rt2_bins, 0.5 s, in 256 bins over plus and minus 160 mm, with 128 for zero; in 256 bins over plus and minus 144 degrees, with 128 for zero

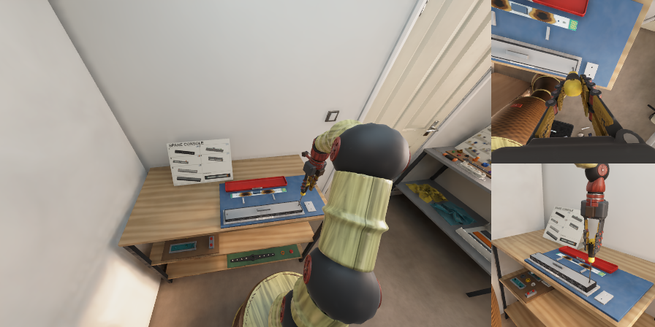R 449 -355 223, 0 1 -100, 4 -100 -1, 30. Camera 52 157 901, 69 -28 -67, -38 -93 0

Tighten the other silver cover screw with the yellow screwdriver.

0 128 127 135 128 128 132 255
